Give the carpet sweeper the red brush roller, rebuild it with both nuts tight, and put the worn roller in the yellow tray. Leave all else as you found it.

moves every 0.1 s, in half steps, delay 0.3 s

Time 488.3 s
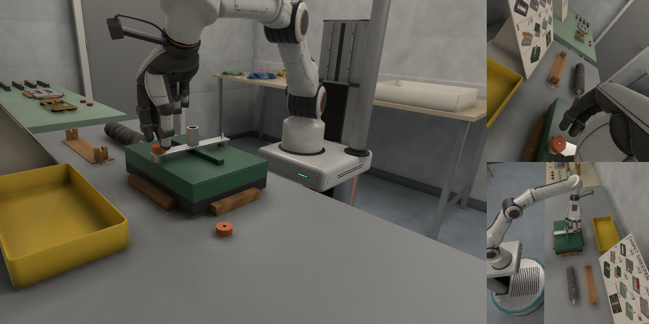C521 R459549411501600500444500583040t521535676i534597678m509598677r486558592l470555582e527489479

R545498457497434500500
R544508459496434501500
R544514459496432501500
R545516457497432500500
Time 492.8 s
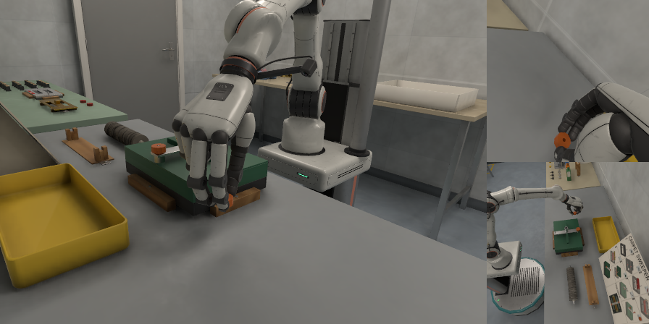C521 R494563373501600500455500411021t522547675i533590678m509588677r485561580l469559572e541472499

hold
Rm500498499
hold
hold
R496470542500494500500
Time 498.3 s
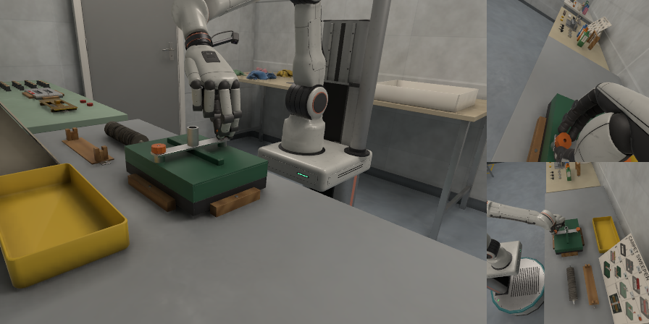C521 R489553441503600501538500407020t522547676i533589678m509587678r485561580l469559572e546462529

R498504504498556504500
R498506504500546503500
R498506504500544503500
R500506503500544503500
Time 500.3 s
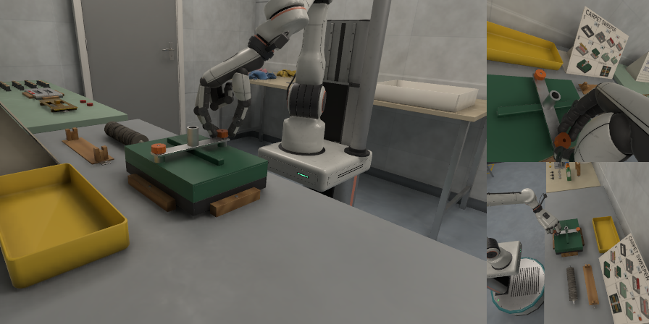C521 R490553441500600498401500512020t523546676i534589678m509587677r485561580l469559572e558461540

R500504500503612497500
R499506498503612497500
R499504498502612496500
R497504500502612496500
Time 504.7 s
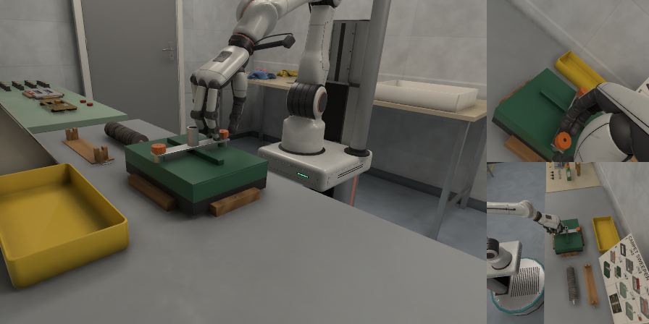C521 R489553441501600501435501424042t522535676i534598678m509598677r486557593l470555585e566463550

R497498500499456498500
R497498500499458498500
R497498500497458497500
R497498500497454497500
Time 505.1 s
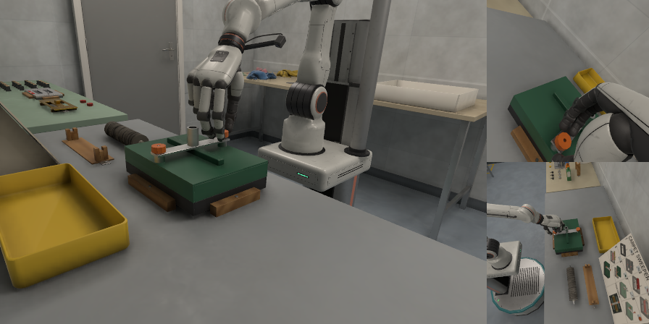C521 R489553441500600501463501407042t522535676i534598678m509598677r486557593l470555585e566462547

R497500500499444498500
R500500500499436498500
R499500498500432497500
R497500500502422499500
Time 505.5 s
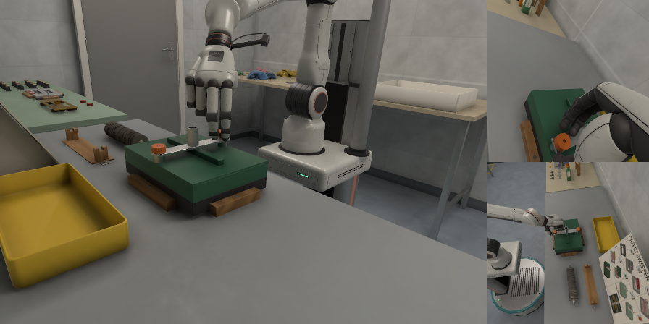C521 R489553441500600500498500400042t522535676i534598678m509598677r486557593l470555585e560461541

R497500500502414499500
R499500498502408496500
R500502500503406497500
R500502500503420497500
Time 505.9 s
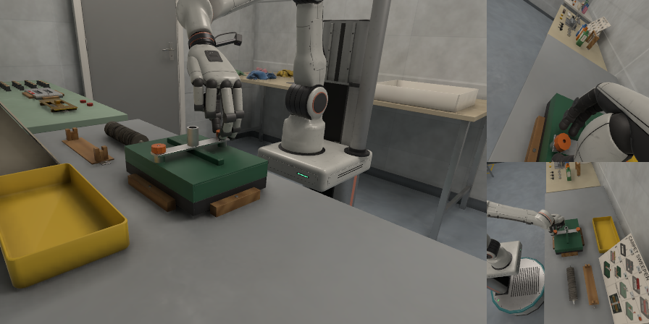C521 R489553440499600499552500415042t522535676i534598678m509598677r486557593l470555585e548462531

R502500499505456496500
R500500500
hold
hold
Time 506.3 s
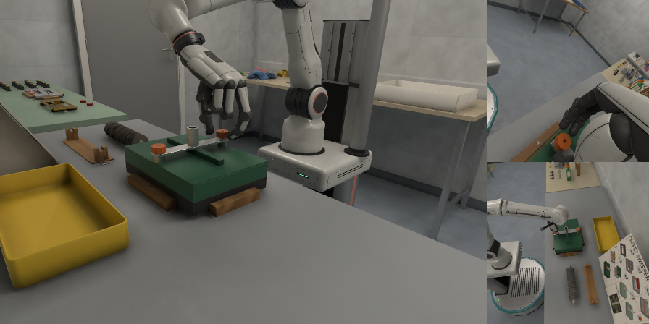C521 R489553440500600498592500461042t522535676i534598678m509598677r486557594l470555585e533467517

Rt500504500i500494499m500496500
hold
Rt500504500i500494500m500496500
Rt500503500i500496500m500496500
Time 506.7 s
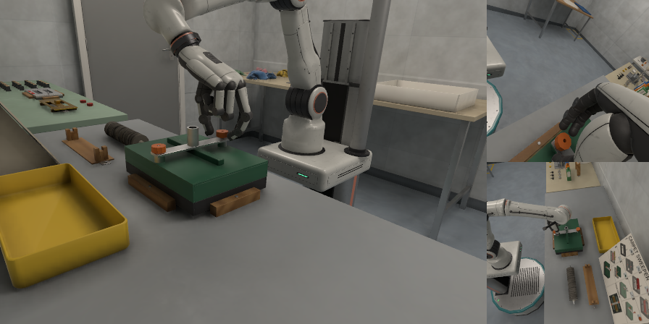C521 R489553440501600500593499462042t522535676i534598678m509598677r486557594l470555585e531468515

Rt499503500i500496500m500496500
Rt499503500i500495500m500496500
Rt500504500i499500500m500496500
Rt500504500i499501500m500496500
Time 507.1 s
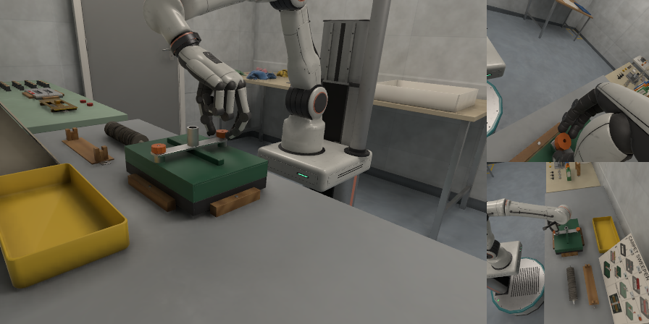C521 R489553440501600500593499462030t522540676i534590678m509592678r486557594l470555585e531468515

Rt500504500m500496500
Rt500499500m500496500
Rt500501500i500498500m499500500
Rt501506498i500496499m499498499r500500498l500501498
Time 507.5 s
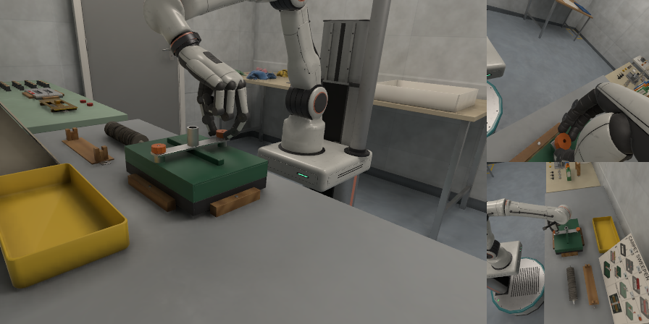C521 R489553440501600500593499462023t521544677i533590678m509587678r486557594l470555585e531468515

Rt501509498i500495499m500497498r500500496l501500496
Rr500500496l501501496
R501498502500516500500m500497499r500500496l501501496
R501498502500552500500i499495499r500500496l501501496
R503500503498584501500t501508498m500497499r500501496
R501498504498594501500t501510498m500497499r500501496l500501497
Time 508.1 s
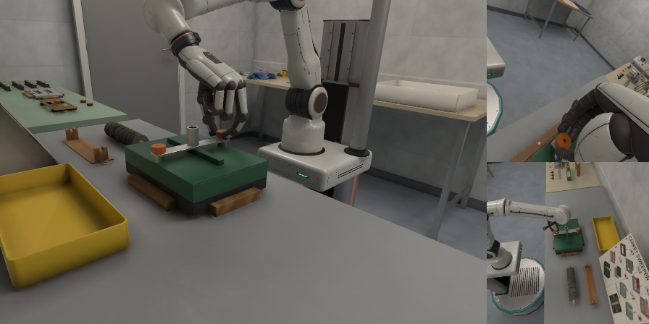C521 R489553440501600500592499461020t522546676i534589678m509586677r486557589l470556581e532468516

R502498506497596503500t502511497i499495498m500496499r500501496l500501497
R504500505497588503500t502512497r499501496l500501497
R504500505497576503500t503512497r499501497l500501497
R503500503497570503500r499502498
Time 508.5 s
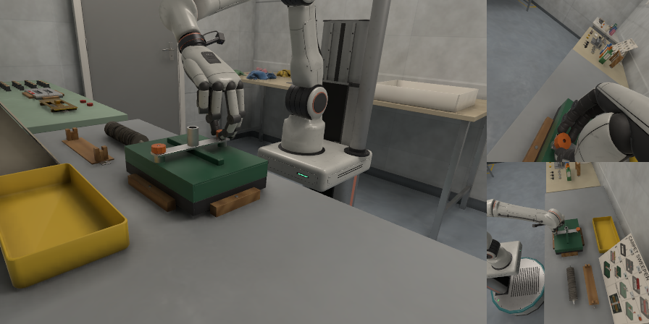C521 R488553440502600502561500421020t520545676i534588678m509585677r486558585l470557577e541463525

R503500503497564503500r500502498l500501498
R504498502497554503500
R504500502500546503500
R504500502500544503500
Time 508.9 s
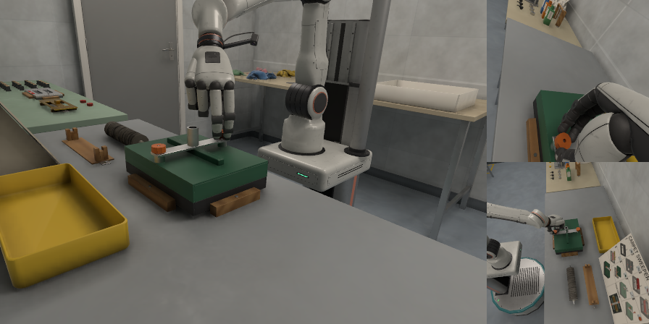C521 R489553441503600500498501400019t520546676i534588678m509585677r486559580l469559573e559461540

R504500502500542503500
R504500502500542503500
R503500500501542502500
R503500500500540500500
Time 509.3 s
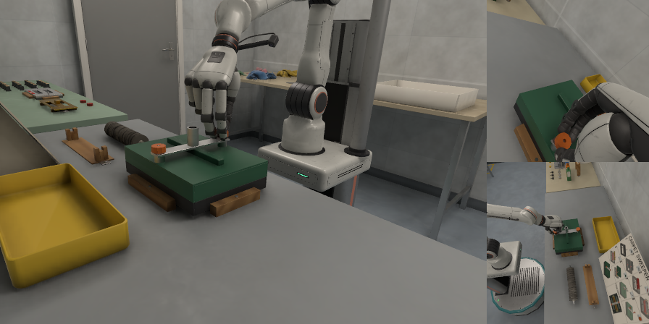C521 R489553441502600500466500406019t520546676i534588678m509585678r486560579l469559572e564462545

R503500500500540500500
R503500500501540502500
R503500500501540502500
R503500500501544502500
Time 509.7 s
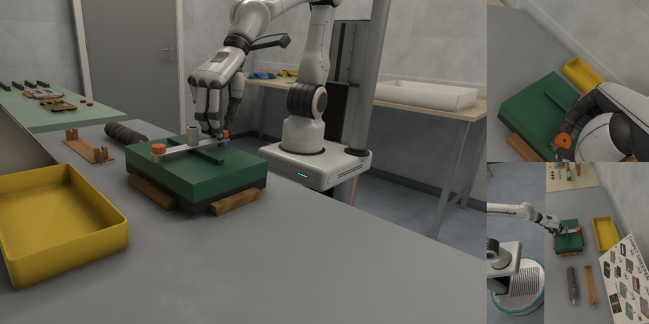C521 R489553441502600499438501421019t520546676i534589678m509585678r486560579l469559572e566463549

R503502500501552502500
R502500499501556502500t504510497i498493498r499501500
R502500499503556500500
R502500499503566500500
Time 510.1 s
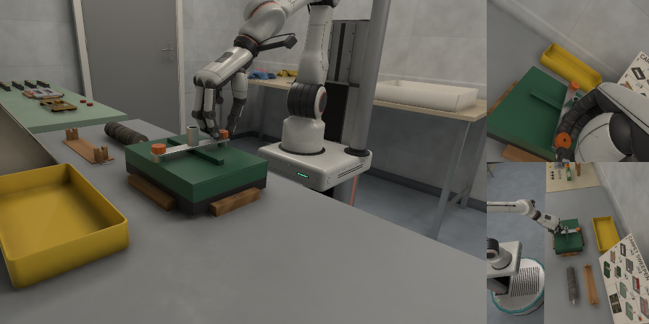C521 R489553441501600499416501445019t520547676i534589678m509586678r486560579l469559572e565463550

R502500499503582500500
R500500497503596500500
R500500497502602499500
R500500497503606497500
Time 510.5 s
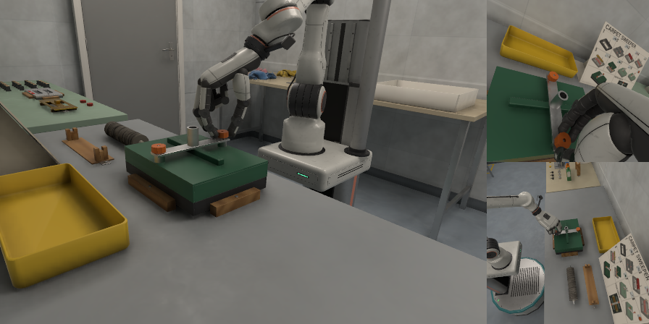C521 R489553441500600498400500496019t522546676i533589678m509585678r485561580l469559572e557461539

R500500497503608497500
R497500497503612497500
R497498497503612497500
R497500497503614497500
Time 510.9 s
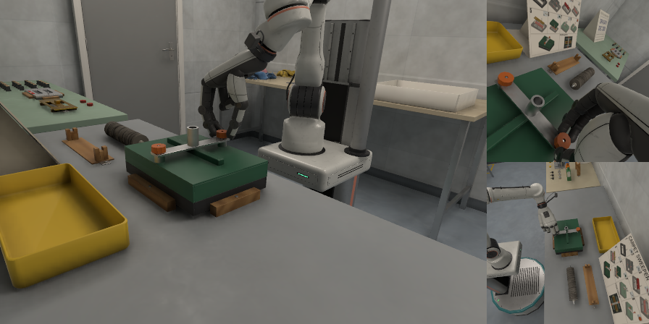C521 R490553441500600498420501560020t522546676i533589678m509585678r485561580l469559572e551463522

R497500500500610497500
R497498500500612497500
R496498501500606497500
R497498503499600498500
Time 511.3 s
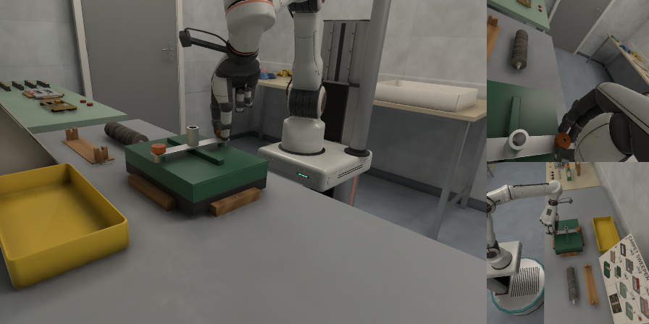C521 R490553440499600500492500600020t522546676i533589678m509585678r485561580l469559572e540471501

R497498503497592500500
R497498503497586497500
R498498504497572497500
R500496503497542500500t501511497
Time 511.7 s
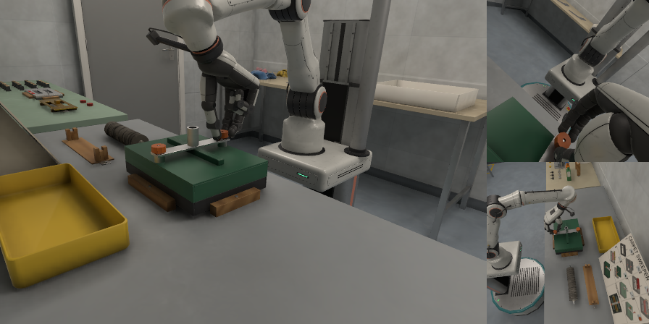C521 R490554439499600501566500575019t522546676i533589678m509585678r485561580l469559572e529476496

hold
hold
hold
R500498503
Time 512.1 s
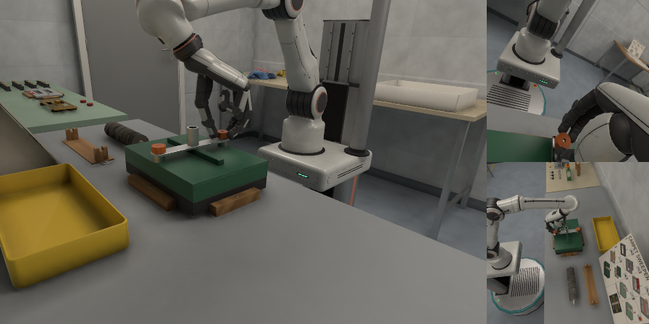C521 R489553439500600502595499533019t522546676i533589678m509585677r485561580l469559572e525475501

hold
R501496504
hold
hold
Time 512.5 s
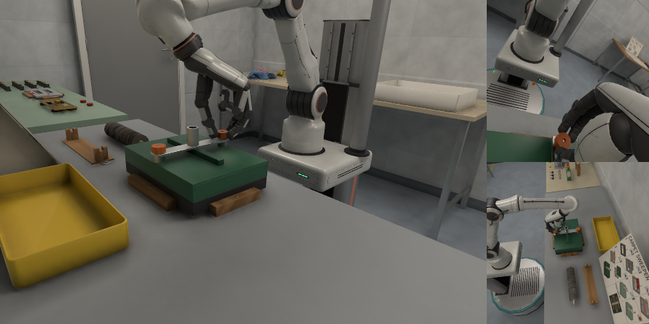C521 R489553440500600501595499532019t521546676i533589678m509585678r485561580l469559572e525475502

R500498503500498500500t501507498i500496499m500498499
R500498503500494500500t500502500i500499500m500499500
R501496504500492500500t500499500i500501500m500501500
R501496504500488500500t500499500i500501500m500502500
R500498503500462500500t500498500i500502500m500502500
R501498502500432500500t500498500i500503500m500502500
R503498500500416500500t500494500i500507500m500510500r500499502l500499502
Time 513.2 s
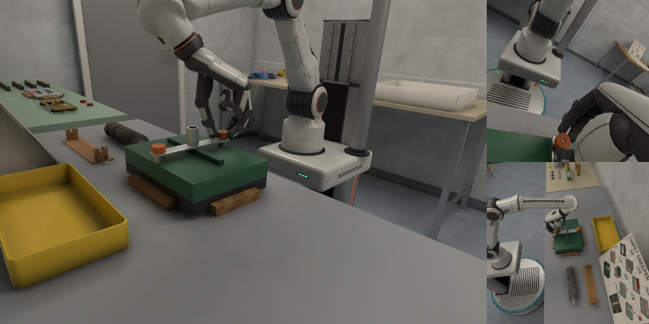C521 R489553440501600500593499537023t521544677i533590678m509586678r485561580l469559572e526475501

R504498502501404502500t500493500i500507500m500513500r500498506l501496504
R504498502503396503500t500494500i500504500m500510500r500498505l500499506
R504498505503392503500m500502500r500498509l501499504
R501498504501390502500l500501505
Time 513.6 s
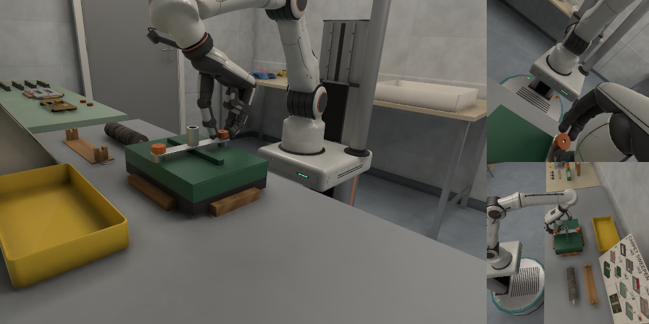C521 R489553440501600499569500572030t521541676i533594678m509591678r485560580l469559573e528476497

R501498504501388502500r500499506
R503496503503388503500l501500502
R503496503500390503500r500500502l501500502
R501496504500390503500
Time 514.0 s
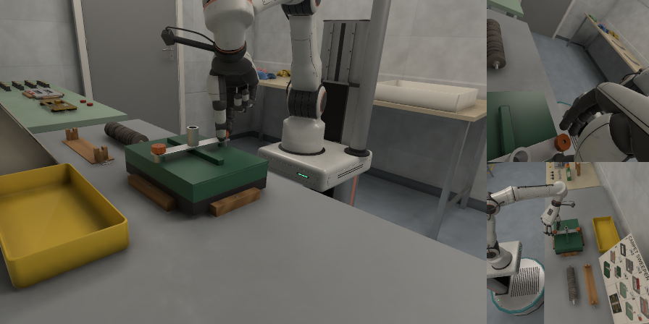C521 R489553440501600499495501600042t521535676i533598678m509599678r486557590l469557579e539471501

R499498506498392501500l500499502
R501498504498394501500
R501498504497396503500l501499501
R501496504496400501500l501499501
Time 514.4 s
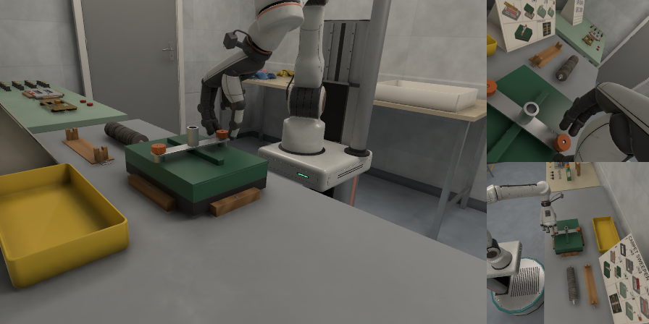C521 R489553441501600500422500563042t521535676i533598678m509598678r486557593l469557583e550463519

R501496504496418501500
R500496503496436501500
R500498500496444501500
R498498501496448501500
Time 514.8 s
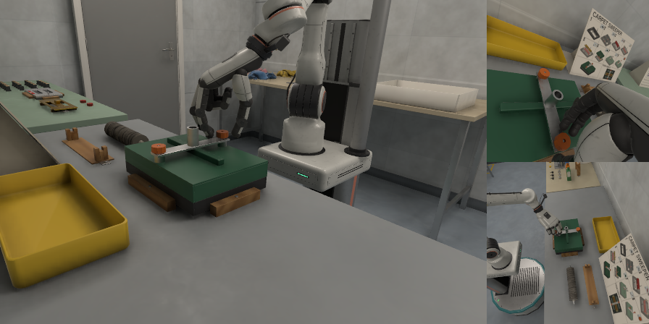C521 R489553441501600502402502480042t521535676i533598678m509598678r486557594l470555584e560462545

R500496503494452499500
R498496501496456498500
R497498500497460500500
R497498500497462500500
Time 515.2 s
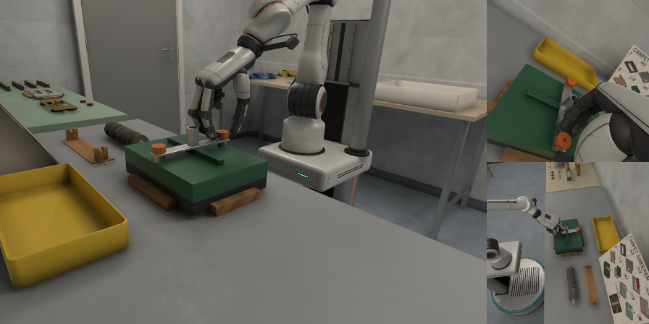C521 R489553441501600501419501441042t521535676i533598678m509598678r486557594l470555585e565463550

R498498501497460500500
R498498501497460500500
R498498501499458498500
R497498500497458497500
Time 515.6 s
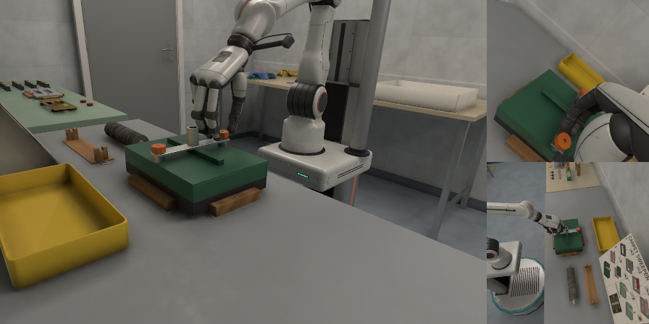C521 R489553441501600501439501421042t521535676i533598678m509598678r486557594l470555585e566463550

R497498500497458497500
R497498500499458498500
R499498498499454498500
R499500498499444498500
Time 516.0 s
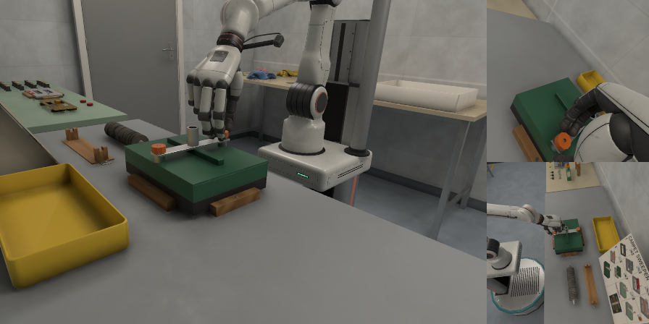C521 R489553441501600500467501406042t521535676i533598678m509598678r486557594l470555585e565462545

R499500498499436498500
R499500498500432497500
R499500498500424497500
R497502500502414496500
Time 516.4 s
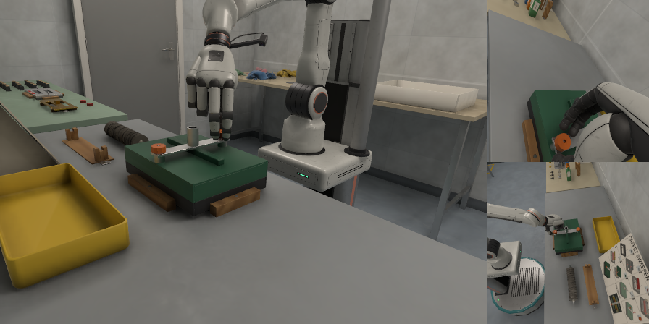C521 R489553441500600500504500400042t521535676i533598678m509598678r486557594l470555585e558461539

R499502498502406496500
R499502498502402496500
R499500498503422497500
R502500499505460496500
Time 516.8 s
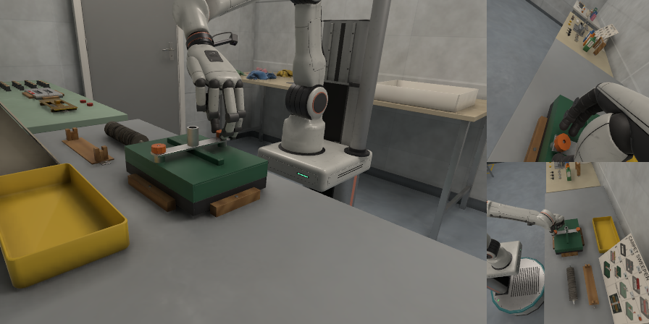C521 R489553440499600499559500419042t521535676i533598678m509598678r486557594l470555585e544463527

hold
R501500502
hold
hold
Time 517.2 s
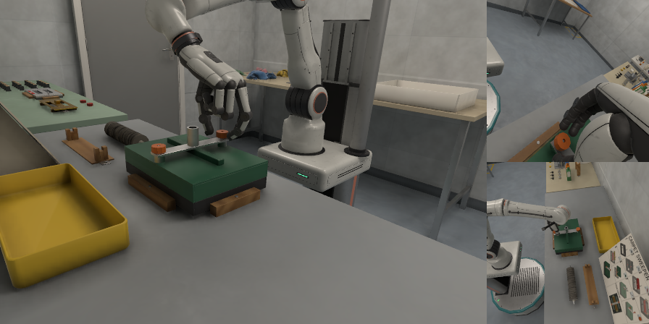C521 R489553440500600499593499463042t521535676i533598678m509598678r486557594l470555585e532468516

Rt500502500i500498500m500498500
Rt500505500i500495500m500495500
Rm500495500
Rt500504500i500495500m500495500
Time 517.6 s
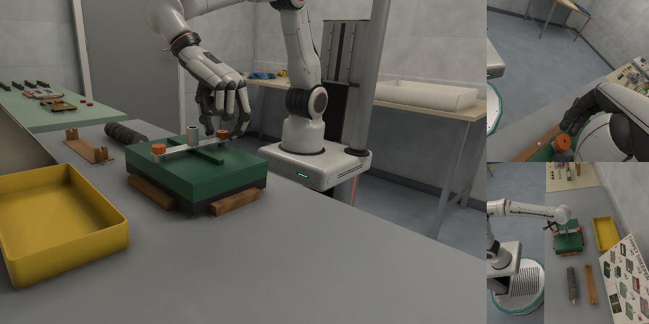C521 R489553440501600500593499463042t521535676i533598678m509598678r486557594l470555585e531468515

Rt500504500i500495500m500495500
Ri500495500m500495500
Rt500504500i500495500m500495500
Rt500504500i500499500m500495500
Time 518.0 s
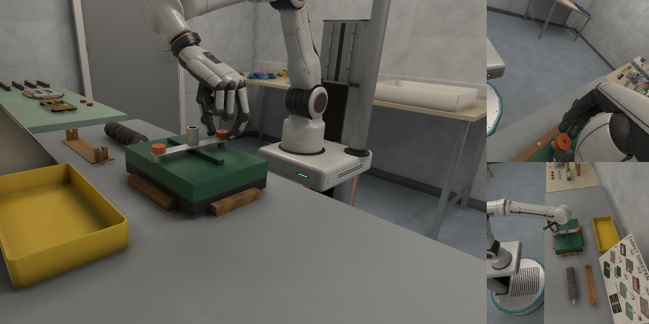C521 R489553440501600500593499462030t521541676i533592678m509592678r486557594l470555585e531468515

Rt500499500m500495500
Rm500495500
Rt500504499i500496499m500499499
Rt501509498i500494499m500497498r500501496l501501497
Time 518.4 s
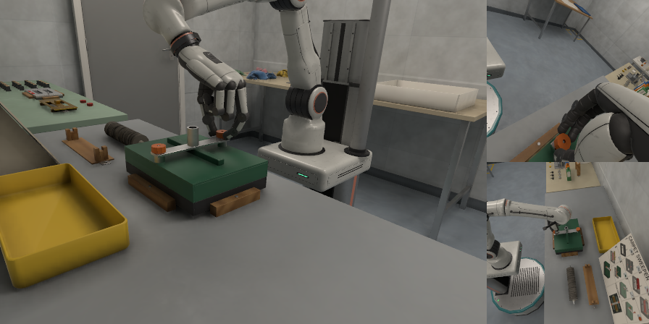C521 R489553440501600500593499462022t521544677i534589679m509586678r486557594l470555585e531468515

R500500503498504501500t501512497i499493498m500496497r500500496l501501496
R500500503498538501500t501509498i499495498r500500496l501501496
R500498503500576500500r500500496l501501496
R501498504500592500500t501509498i499495499r500500496
R501498504498594501500t501510498i499494499r500501496l500501497
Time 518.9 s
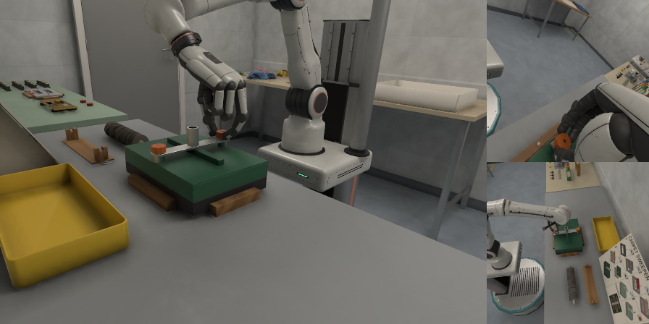C521 R489553440501600500591499458020t521545676i534587678m509584677r486557590l470556581e531468515

R501498504497592503500t502512497i499493498m499495498r500501496l500501497
R502498506497582503500r500501496l500501497
R504498505497570503500r500501496l500501497
R503498503498566504500l500501497
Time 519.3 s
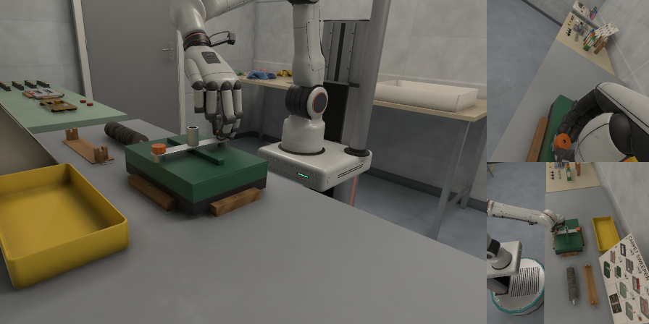C521 R489553440502600502544500410020t520545676i534587678m509584677r486558585l470558577e544463527

R503498503498558504500t503512497r499502498
R503498503498550504500
R503500503500544503500
R503500503500542503500i498493498m500495499r500502499
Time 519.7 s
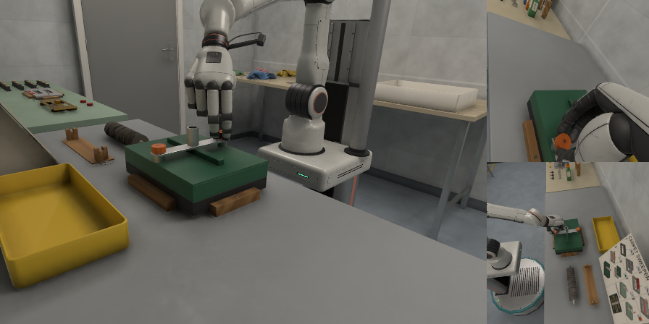C521 R489553440502600501491501400019t520545676i534587678m508584677r486559581l469559573e558461539

R503500503498542501500
R503500503500542500500
R504500502501540502500
R504500502501540502500
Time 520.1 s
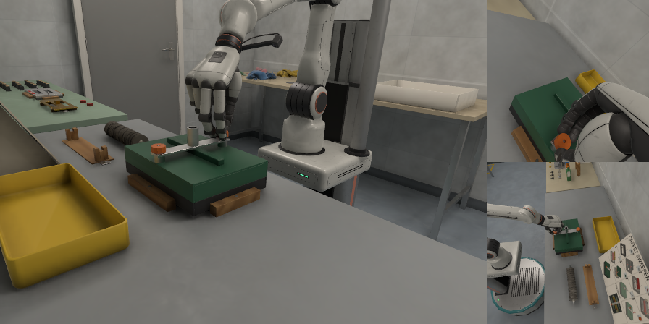C521 R489553441502600500458500409019t520545676i534588678m508584678r486561580l469559572e565462546

R504500502501540502500
R504500502501540502500
R503500500501542502500
R503500500503550500500
